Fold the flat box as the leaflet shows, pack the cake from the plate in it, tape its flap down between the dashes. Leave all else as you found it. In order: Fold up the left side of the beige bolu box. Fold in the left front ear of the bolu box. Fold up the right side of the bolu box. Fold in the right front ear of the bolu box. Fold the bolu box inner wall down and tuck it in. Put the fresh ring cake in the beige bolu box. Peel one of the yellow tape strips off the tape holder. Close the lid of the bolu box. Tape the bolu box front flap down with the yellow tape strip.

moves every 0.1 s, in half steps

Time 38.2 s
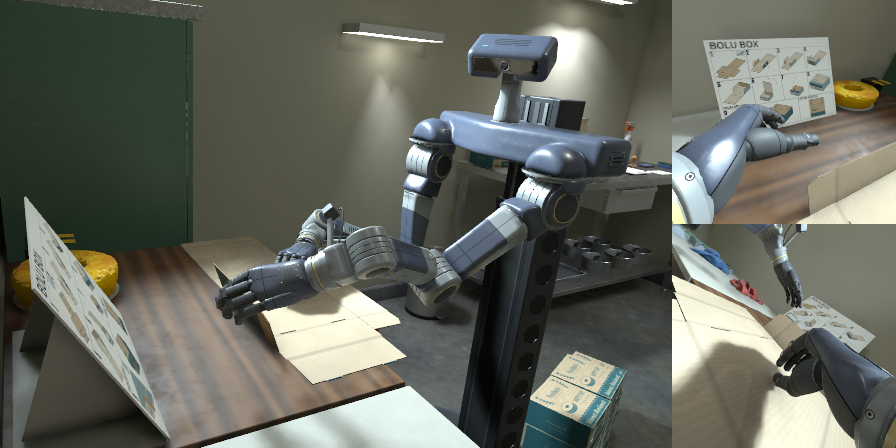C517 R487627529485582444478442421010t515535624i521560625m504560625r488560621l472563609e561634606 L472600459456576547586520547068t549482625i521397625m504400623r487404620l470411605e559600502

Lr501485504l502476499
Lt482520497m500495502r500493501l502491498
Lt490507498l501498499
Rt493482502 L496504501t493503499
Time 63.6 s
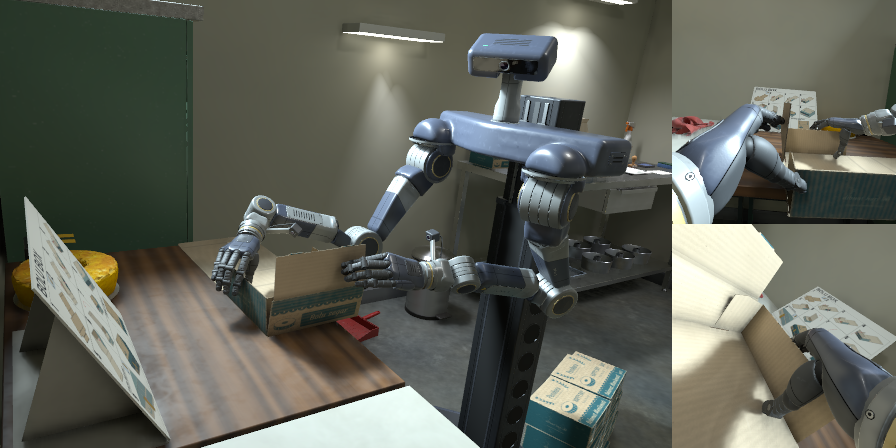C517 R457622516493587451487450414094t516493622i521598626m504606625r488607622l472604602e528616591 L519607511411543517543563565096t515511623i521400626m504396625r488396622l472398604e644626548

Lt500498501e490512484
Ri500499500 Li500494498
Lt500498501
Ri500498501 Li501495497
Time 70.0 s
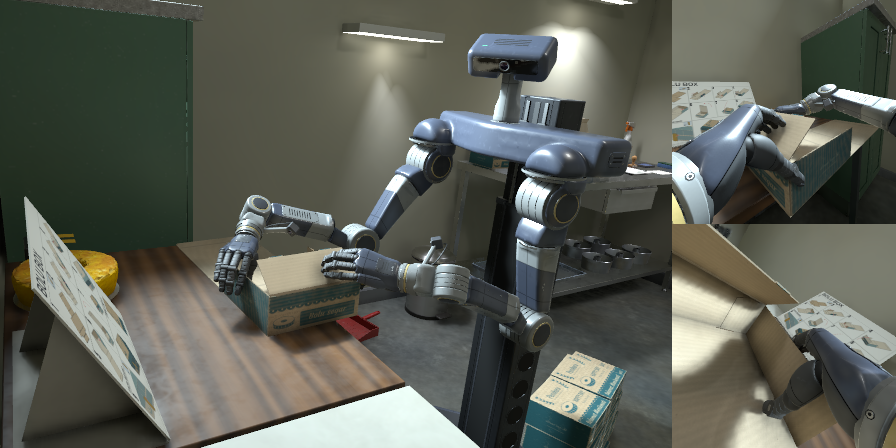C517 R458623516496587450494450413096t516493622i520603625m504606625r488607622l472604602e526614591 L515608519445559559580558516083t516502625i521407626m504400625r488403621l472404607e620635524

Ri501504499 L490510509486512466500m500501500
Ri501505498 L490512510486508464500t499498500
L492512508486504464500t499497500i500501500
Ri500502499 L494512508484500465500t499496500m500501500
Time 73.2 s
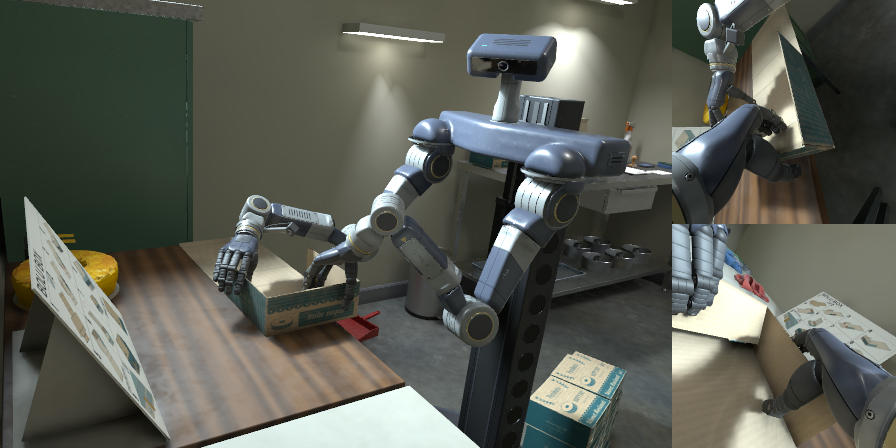C517 R458623516496587450494450414096t516494623i521606624m504606625r488607622l472604602e526614591 L508621512490598480574494433061t516490625i521415626m504412625r488407622l473411609e583623504

L503512495495506505500m500503500
L505514495497508503500t500497499i500504500m500504500
L505514495498516502500t500496500i500505500m500505500
L505514497503524503500t500496500i500506500
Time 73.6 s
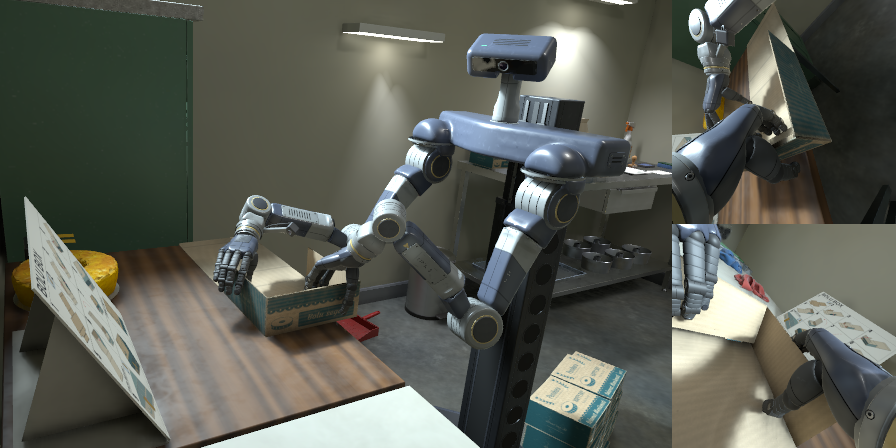C517 R458623516496587450494450414096t516494623i521606624m504606625r488607622l472604602e526614591 L508623511486597479569494428054t516486624i521418626m504416625r488407622l473411609e585625504

L505516497505532503500t500496500i500505500m500504500
L507516494505536503500t500496500i500505500m500504500
L507516494505536503500t500496499i500505499m500504499
L505514495505532503500t500496499i500505499m500504499
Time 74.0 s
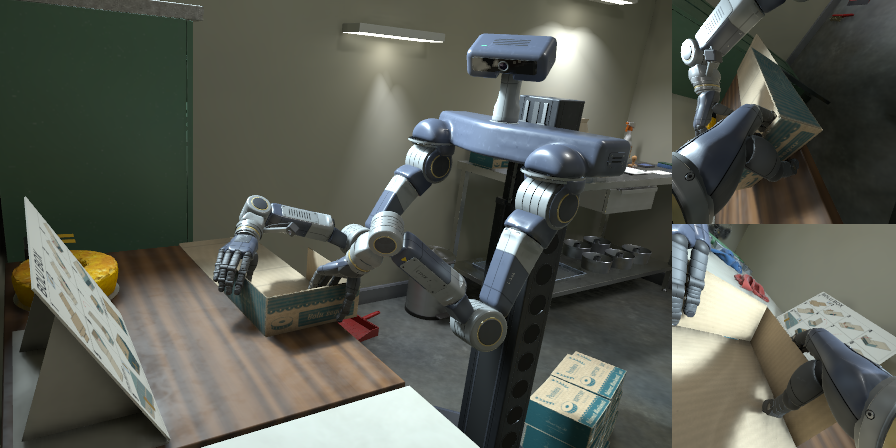C517 R458623516496587450494450414096t516494623i521606624m504606625r488607622l472604602e526614591 L509627510479597487549499413044t516481624i520422625m504421625r488407622l472411609e587625502

L503508497502518502500t500495499i500506499m500504499
Lt500495500i500505500m500503500
Lt500494500i500505500m500503501
Lt500494499i500506499m500503500
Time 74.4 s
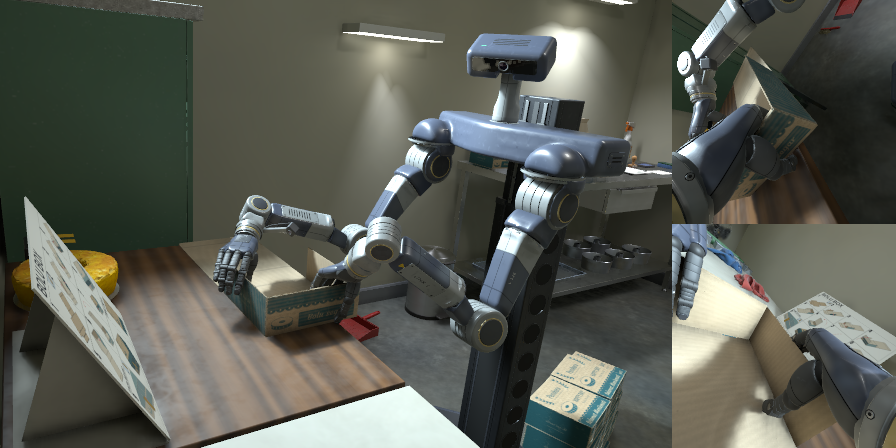C517 R458623516496587450494450414096t516494623i521606624m504606625r488607622l472604602e526614591 L509628510478597490542500409034t516475624i520427625m504425625r488407622l472411609e587625501

Lt500493499i500507499m500504500
Ri500500499 Lt500493498i500508499m500505499
R504506501 Lt500493498i500507499r500501500l500501500
Rt500498500i500501500 Lt500493499i500508499m500504500
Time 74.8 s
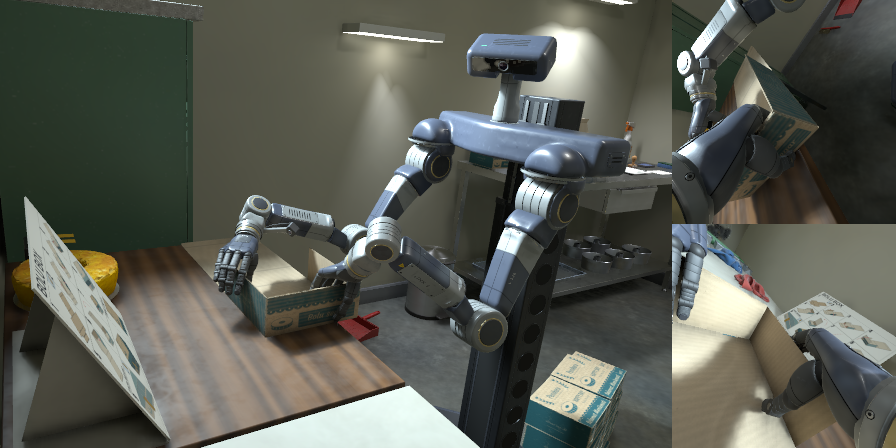C517 R458623516496587450494450413096t517494623i521605624m504606625r488607622l472604602e526614591 L509628510478597490542500409023t516469622i520431625m504431624r488407622l473412609e587625501

Lt500492499i500509499m500503500
R504506499 Lt500491498i500510498m500503500r500501500l500501500
Lt501490497m500503499
Lt501487496i500513497m500505499r500501500
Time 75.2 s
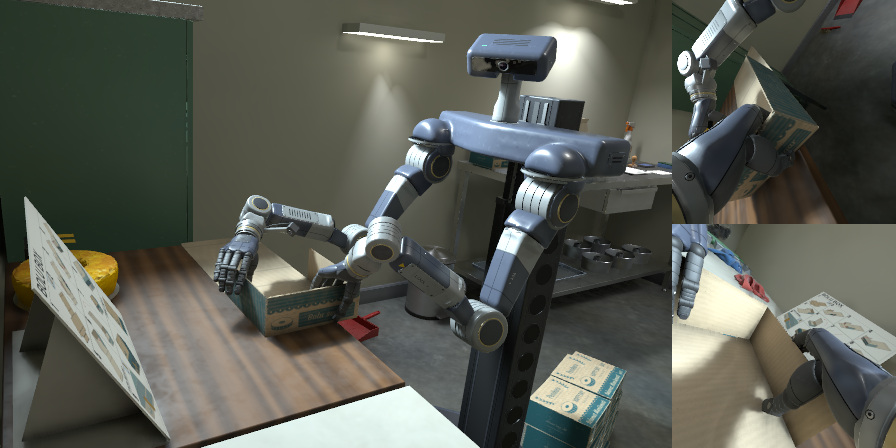C517 R458622516496587450494450413096t517494623i521607624m504606625r488607622l472604602e526614591 L509628510478597490542500409020t516468623i520431625m504433624r488409622l473413609e587625501

Ri500498501 Lt501486495r500502500l500501500
Lt501485495i500514497
Rt500498500 Lt501483494i500514496m500504499r500502500
Rt499498499 Lt501482494i500515496m500505499r500502500l500501500
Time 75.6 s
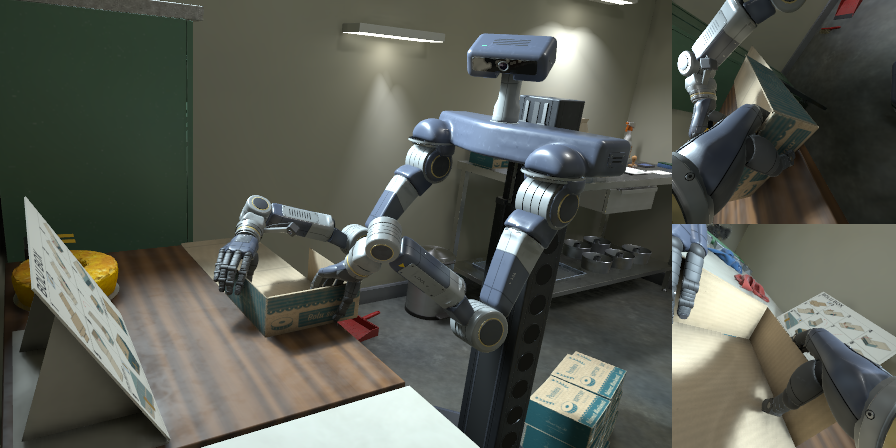C517 R458622516496587450494450413096t517494623i521605624m504606625r488607622l472604602e526614591 L509628510478597490542500409018t516467623i520433625m504434625r488411622l473414609e587625501

Lt502481493r500503500
Lt502480492i500516495m500505498
Lt502479492i500516495m500505498r500503500l500501500
Lr500503499
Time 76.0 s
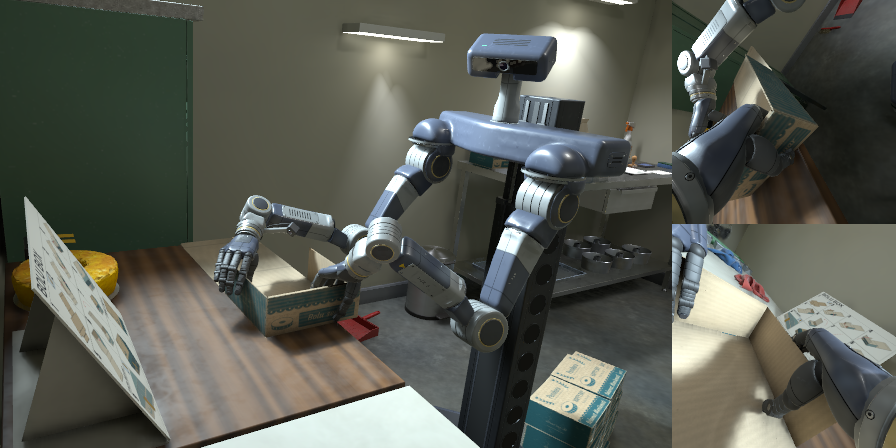C517 R458623516496587450494450413096t517494622i521606624m504606625r488607622l472604602e526614591 L510628510478597490542500409014t516465622i521435625m504437624r488414622l473416609e587625501

Lt501481493i500514496m500504499
Ri501500500 Lt502478491i499515495m500504499r500504500l499501500
L498498502t502477490i499516495m500504499r500504500
Lt502476489i499517494m500505498r500505500
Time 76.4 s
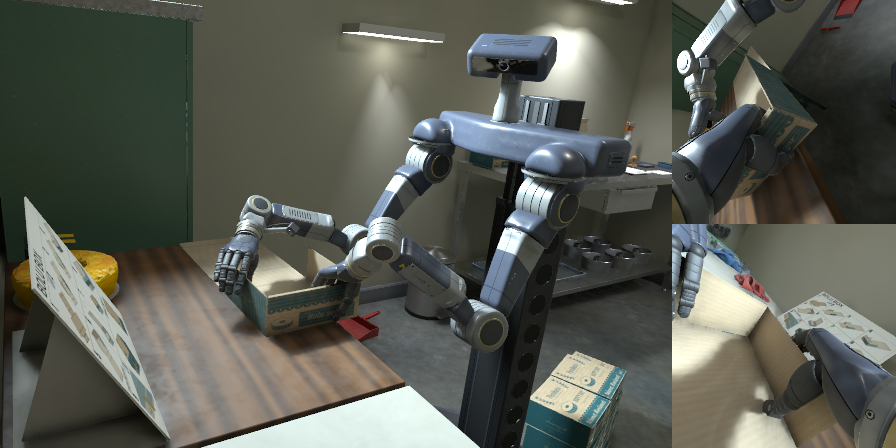C517 R458623516496587450494450413096t516493622i521606624m504606625r488607622l472604602e526614591 L510628510478597490542500409009t516463622i521438625m504439624r488419621l472417609e587625501

Lt502476489i500517494m500505499r500505500l500501500
Lt503476489i499517494m500505499r500505500
Lt503476489i499517494m500505499r500505500l500502500
Lt502476488i499516494m500505498r500505499
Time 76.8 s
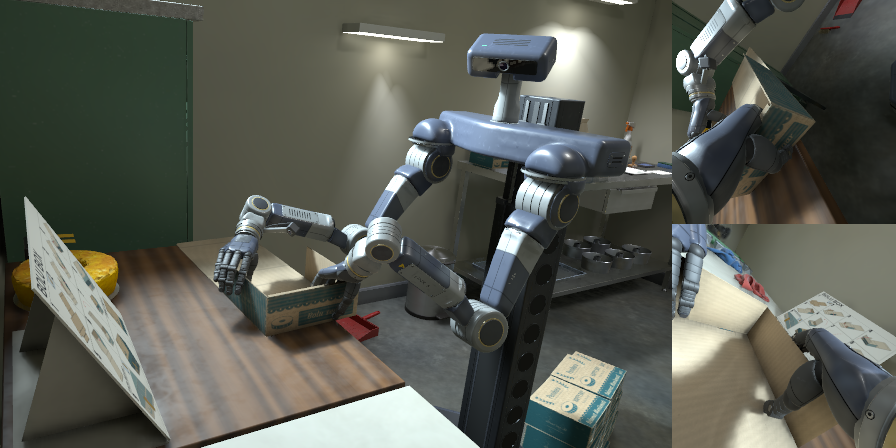C517 R458623516496587451494450413096t515493622i521606624m504606625r488607622l472604602e526614591 L510628510478597489542499409001t517458621i520442624m504443623r488425621l472419609e587625501

Li500516494m500505498r500505499
Rt502499500 Lt502476487i500517493m500505498r500504499l500502500
Li499517493r500503500
Ri499500500 Lt502475487m500505498r500503500
Rt503498500 Ll500502500
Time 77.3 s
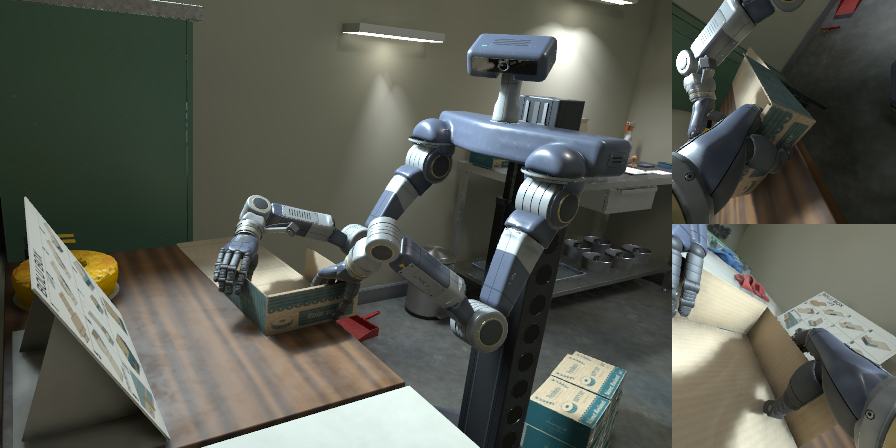C517 R458623516496587451494450413096t515493622i521606624m504606625r488607622l472604602e526614591 L510628510478597489542499409000t517458621i521442624m504444623r488430621l473421609e587625501

hold
Ri500499500 Lt501481491i500515494r500502500
Lt500488495i500511496m501502499r500501500
L498494500t500493498i500506498m500501500
R504504499t504498500 Lt500498500i499501500m500501500r500499500
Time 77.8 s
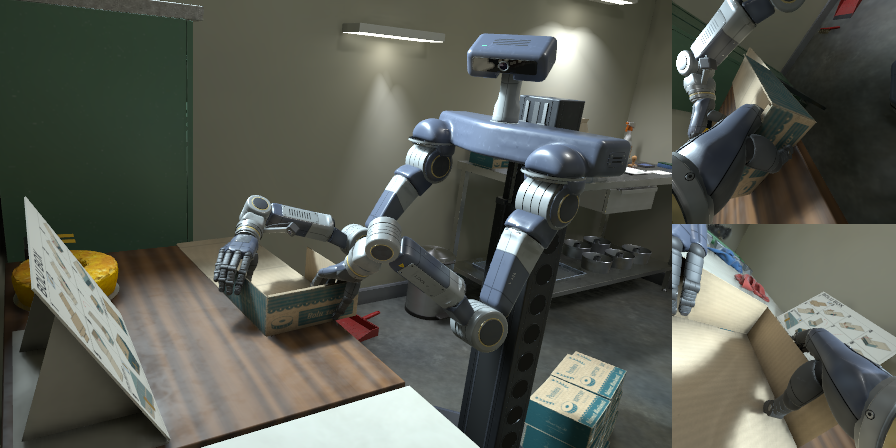C517 R458623516496587451494450413096t515493622i521605624m504606625r488607622l472604602e526614591 L510628510478597489542500409001t517460622i521442624m504444623r488433620l473422609e587625501

R504496499t504498500 L500484502t500500499i499499500m499499500r500498500l500499500
R502480498 L503464503t500501499i499498500m500497500r500496500l500497500
R500454498 L505442505t500499499i500500499m500499500r500499500l500499500
R500426498t499497501 L507426505t500500499i500499500m500499500r500498500l500498500
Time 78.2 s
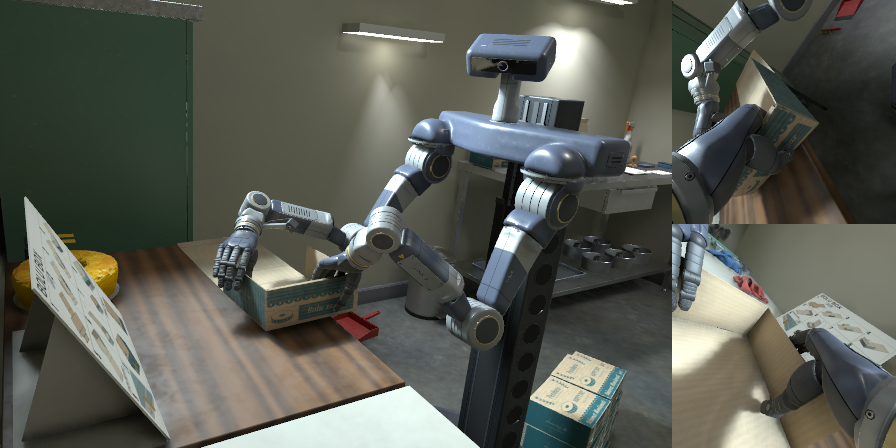C517 R458618516496587450494450413096t519492623i521605624m504606625r488607622l472604602e525613590 L510621510478597489542500409005t517461622i520440625m504441624r488430620l473420609e583622500

R500412500t497497501r500499500 L511424502t499506501i500494500m500494500r500495500l500496500e467468473
R501408504500504500500t497498500 L519436492505494503500t498511502i501492501m500493501r500496501l500497500e487474460
R502420508498510500500t498500500i500499501m500499500r500499500l500499500 L526452478508486506500t498511502m500493501r500500501l500501500e514488456
R505444513498518500500 L535472463512476509500t499507502i501498501r500504501l500505500e541506464
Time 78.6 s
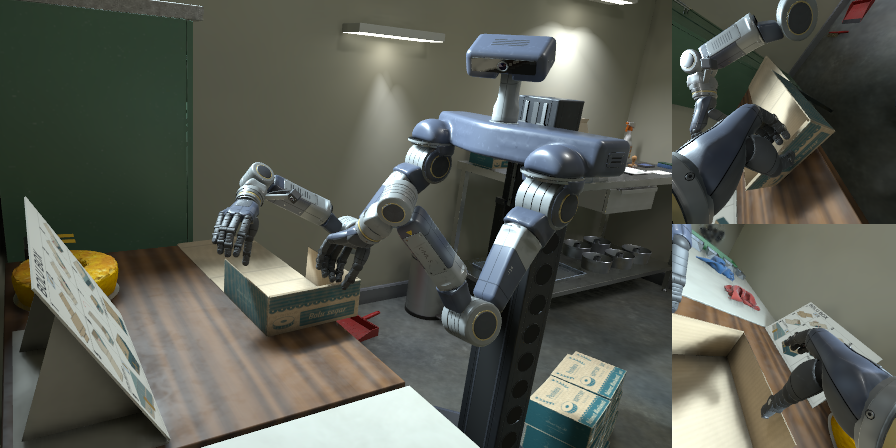C517 R457600516495586450491450414096t516488623i521605624m504606625r488606622l472604603e521608588 L513607508476597491546503411021t515470623i521433625m503435624r488426621l473418609e581617492

R504466518498526500500t499502501i500498501m500498500r500498500l500499501 L541488454515472511500m500498501r499506500l500506500e554522484
R503484522498532500500l500498502 L544496449515470513500l500506500
R501492524496536501500i500498501m500499500r500497500l500498501 L543496447515468513500l500506500
R502496526496538501500t500507502i500495501m500498500 L544496449515468513500r500501500l500507500
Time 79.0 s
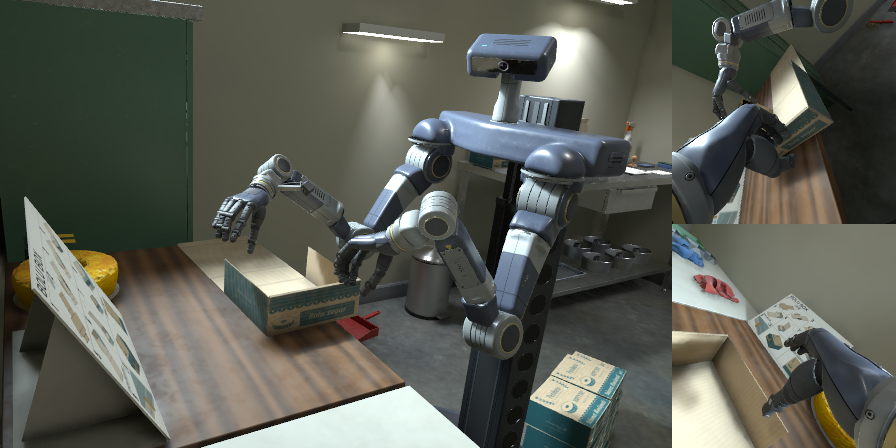C517 R457595521483586451472448419096t515490624i521603625m504604625r488604622l473601604e526613589 L522605497468595496564518425025t515473624i521433626m503433625r487432621l473425609e592623491

R503496522496530501500t500502501i501500500m500499500e533526499 L544496449516468515500
R503498512498516502500t501500500i500501500m500498500 L544496449516468515500
R501498504t500498499m500499500 L543496447515468513500
L544496449515468513500
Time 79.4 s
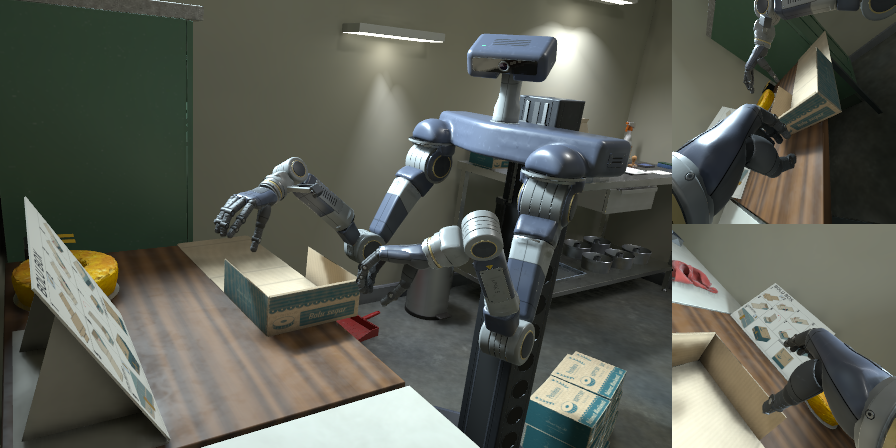C517 R457595523475585453461447425095t515492624i521603625m504602625r488602622l473598606e530617589 L531604486459591498577534446025t515473624i521433626m503433625r487432621l473430609e602629497

Rt500499500i500499500 L544496449515468513500
L544498449515468513500
L544496449515468513500
L544496451515468513500
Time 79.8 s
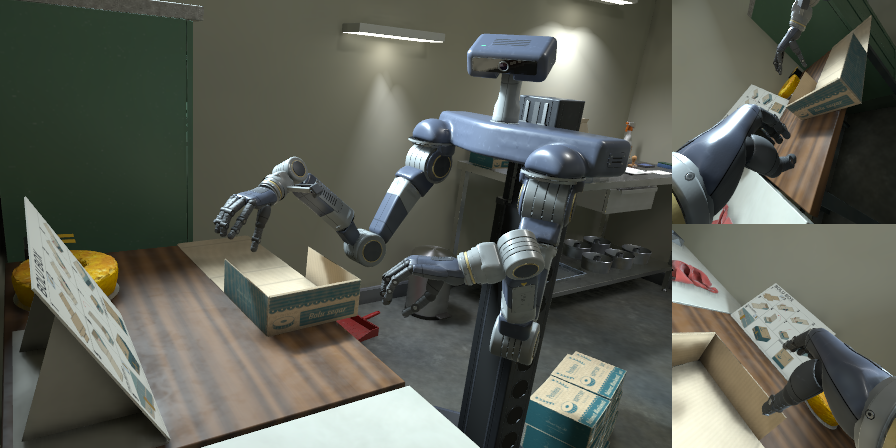C517 R457595523475585453461447425094t515491624i521598627m504602625r488602622l473598606e530617589 L540604474450587498583547470025t515473624i521433626m503433625r487432621l473430609e608632503

L542496451513468513500
L542496449513468513500
L544496449515468513500
L544496451515468513500
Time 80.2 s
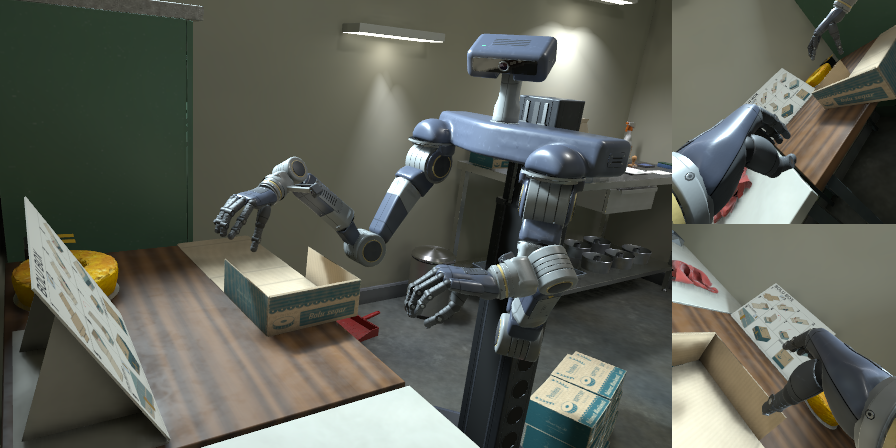C517 R457595523475585453461447425093t515491624i521598627m504602625r488602622l473598606e530617589 L548603462443582495582557497025t515473624i521433626m503433625r487432621l473430609e612634509

L536498459513474511500
L520498479508486506500
hold
hold
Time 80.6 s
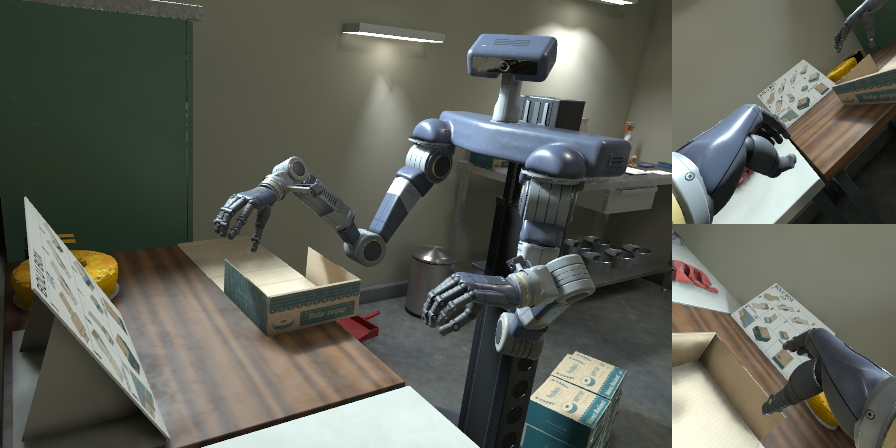C517 R457595523475585453461447425093t515491624i521598627m504602625r488602622l473598606e530617589 L553602457439579493578562510025t515473624i521433626m503433625r487432621l473430609e613634511

hold
hold
L502498502
R502492502e500490500 L502492502e500492500
R500480502e500480500 L500480502e500480502
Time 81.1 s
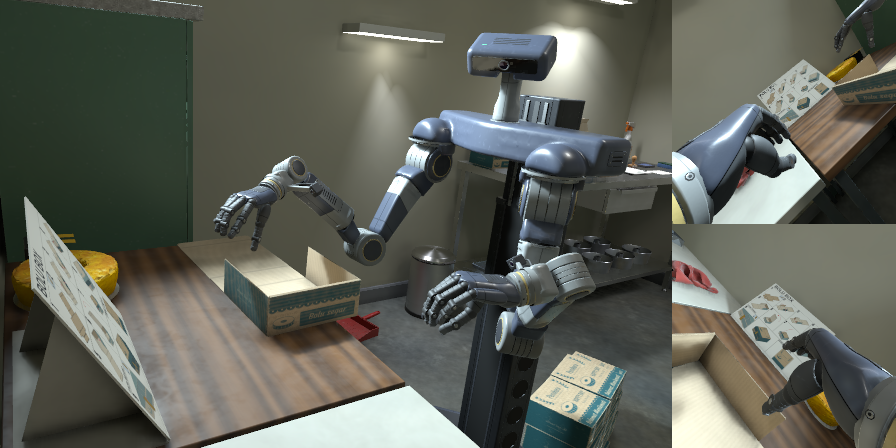C517 R457594523475585453461447425093t515491624i521598627m504602625r488602622l473598606e530616589 L553601457439579492578561510025t515473624i521433626m503433625r487432621l473430609e613634511

R500468502e498468500 L500470502e500470502
R501462504e498462500 L502462502e500462500
R503454503e498456498 L502452502e499458496
R502444502e495450495 L500444502e498456490
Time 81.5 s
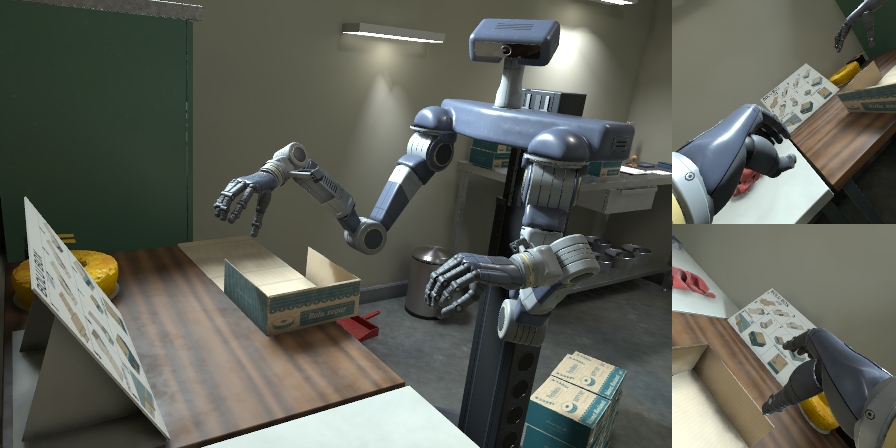C517 R457584524475585453461447425093t515491624i521598627m504602625r488602622l473598606e530608589 L553592457439579492578562510025t515473624i521433626m503433625r487432621l473430609e613626510

R502446502e493452495 L500446502e498456492
R500454502e498456498 L502454502e498458498
R500458502e498458500 L502458502e498458502
R502456502e498456500 L500458502e500458502
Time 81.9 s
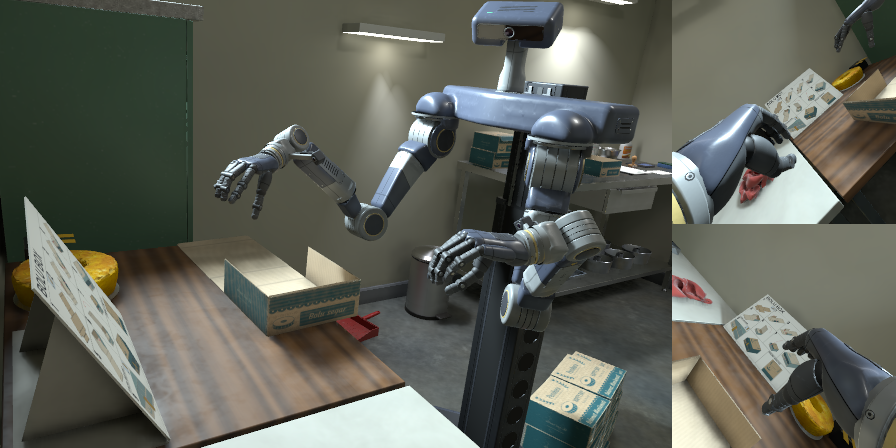C517 R457574523475585453461447425093t515491624i521598627m504602625r488602622l473598606e530598589 L553582457439579492578561510025t515473624i521433626m503433625r487432621l473430609e613616509

R502456502e498456498 L500456502e500458502
R502458502e500458500 L502458502e501458504
R502458502e500456500 L502458502e501458504
R500458502e500456500 L500458502e500458502
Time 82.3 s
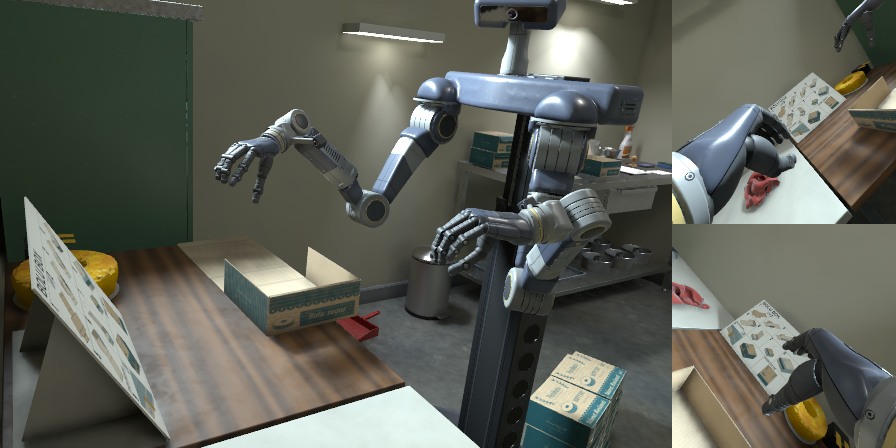C517 R457565523475585453461447425093t515491624i521598627m504602625r488602622l473598606e530589589 L553573457439579492578561510025t515473624i521433626m503433625r487432621l473430609e613607510

R500456502e498456498 L501456504e500458500
R500456502e498456498 L501456504e500458500
R503454503e498456498 L502454502e500458498
R503456503e498458500 L502456502e500458500
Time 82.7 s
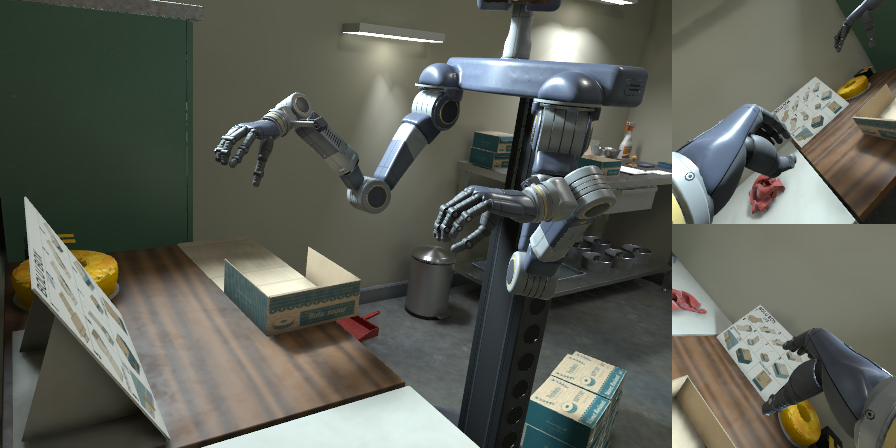C517 R457555523475585453461447425093t515491624i521598627m504602625r488602622l473598606e530580589 L553563457439579492578561510025t515473624i521433626m503433625r487432621l473430609e613598509

R502458502e498458500 L502458502e500458500
R500460502e500458500 L500460502e500458502
R500458502e500456498 L500458502e500458500
R502456502e500456498 L500456502e500458500
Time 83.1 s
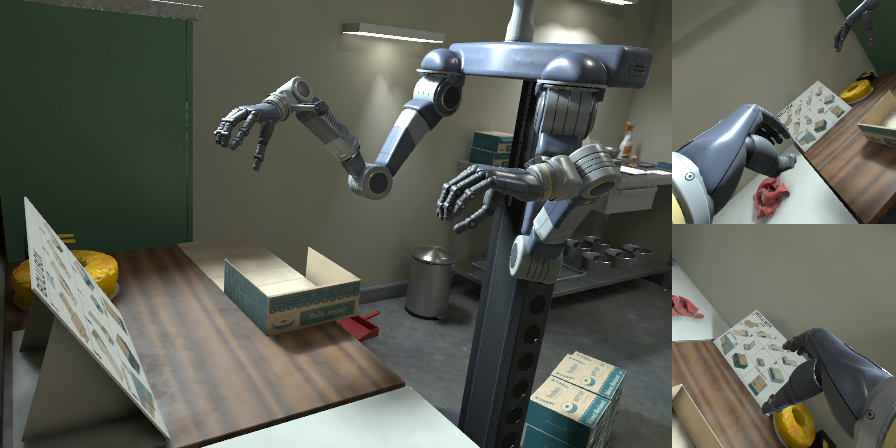C517 R457546523475585453461447425093t515491624i521598627m504602625r488602622l473598606e530571589 L553554457439579492578561510025t515473624i521433626m503433625r487432621l473430609e613588510

R502462502e500458500 L502460502e501458504
R503472503e505464503 L503470503e503462512
R503482503e502478502 L501482504e502476510
hold
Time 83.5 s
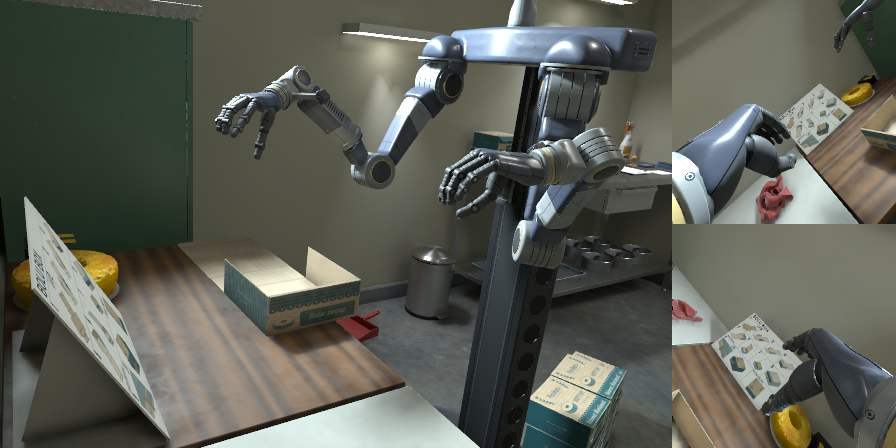C517 R457541523475585453461447425093t515491624i521598627m504602625r488602622l473598606e531563589 L553549457439579492578561510025t515473624i521433626m503433625r487432621l473430609e614581511

R500498502
hold
hold
hold
B500499500
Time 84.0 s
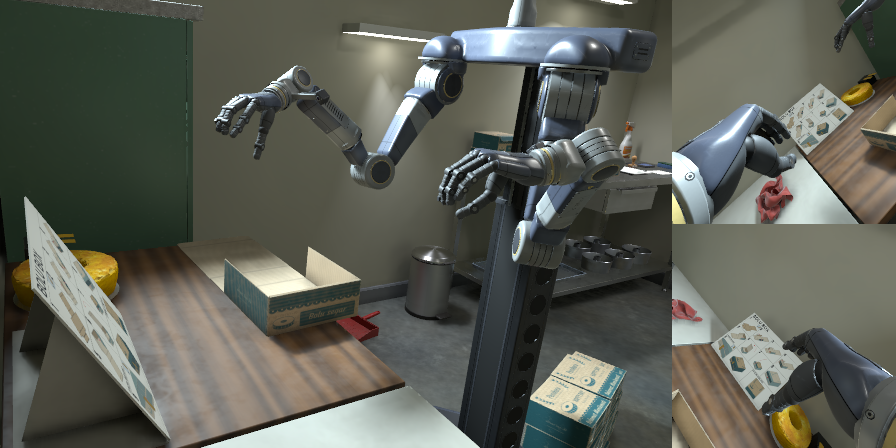C517 R457541523475585453461447425093t515491624i521598627m504602625r488602622l473598606e531563589 L553549457439579492578561510025t515473624i521433626m503433625r487432621l473430609e614581511

B502495502
B506487504
L499498504 B511479507
R494500508500500498500 B516471510
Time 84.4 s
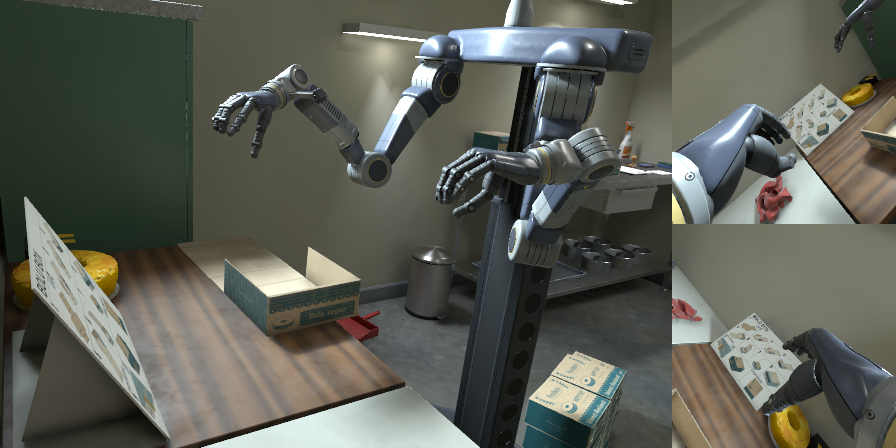C517 R454541524475585453462447424093t515491624i521598627m504602625r488602622l473598606e526563592 L551549459439579492578562511025t515473624i521433626m503433625r487432621l473430609e610581514

B520464513
B523457515
B525451517
B528447519
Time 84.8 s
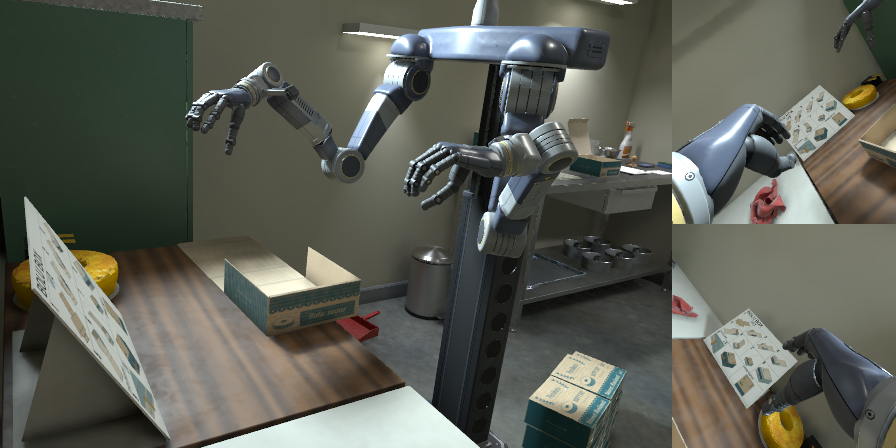C517 R439541529478585452465447423093t515491624i521598627m504602625r488602622l473598606e508563599 L538549468440579489578561514025t515473624i521433626m503433625r487432621l473430609e596581526

B530444521
B531441521
B532439522
B533439522
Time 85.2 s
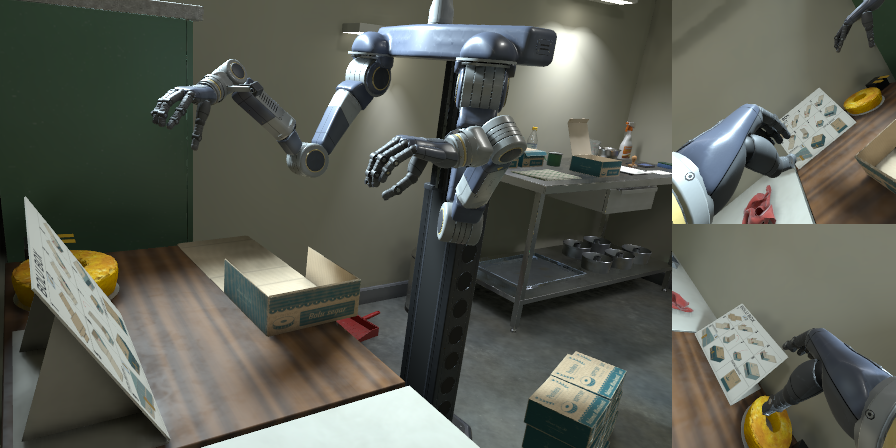C517 R419541535481585451470447421093t515491624i521598627m504602625r488602622l473598606e484563609 L522549480440579485576561519025t515473624i521433626m503433625r487432621l473430609e576581541

B532440521
B531442520
B529446520
R504498501 B527450519
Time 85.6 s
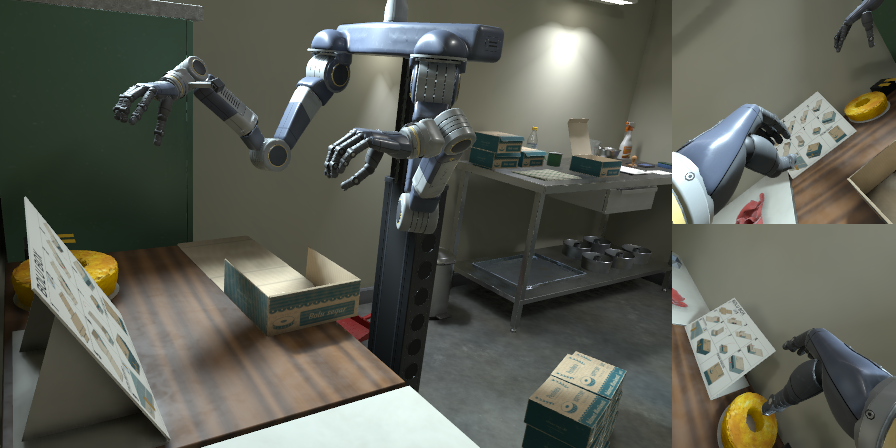C517 R398541539485585449475447419093t515491624i521598627m504602625r488602622l473598606e458563617 L504549491442579481575561524025t515473624i521433626m503433625r487432621l473430609e554581555

B524455516
B521461514
B517468511
B513475509
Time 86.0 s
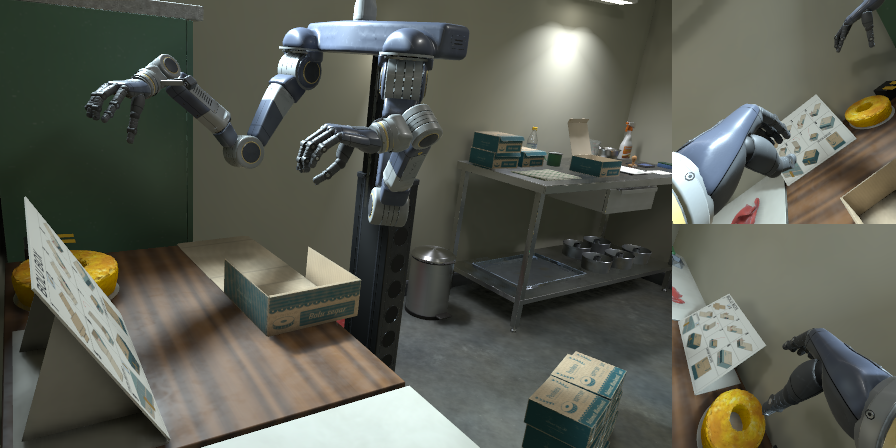C517 R383541541487585449479447418093t515491624i521598627m504602625r488602622l473598606e440563621 L492549498443579479574561527025t515473624i521433626m503433625r487432621l473430609e539581564

B508483506
B504491503
hold
hold
